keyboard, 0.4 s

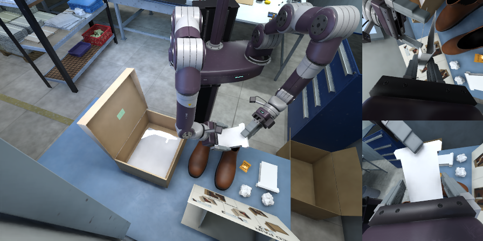R 222 672 406, 84 52 14, 2 23 -97, 94. L 301 635 399, -64 60 -48, 60 78 19, 26. Base. Camera 1727, 3 80 59, 100 -4 0

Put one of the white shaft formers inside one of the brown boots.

R> a44 r27 s7 L> d1 r2 w4 k2 e3 l8 x2
